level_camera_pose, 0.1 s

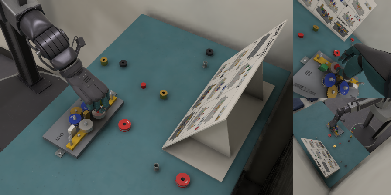R -137 816 641, 0 100 0, 85 0 -53, 20, tips 15 30 122, 24 65 123, 6 65 123, -8 31 77, -18 32 69. Base. Camera 890, 1 77 63, 100 -1 0
R466704410500600500585500447020t500500500i500500500m500500500r500500500l500500500 B500500500

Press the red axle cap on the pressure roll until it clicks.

R468704408500600500585500447020t499501500l501500502
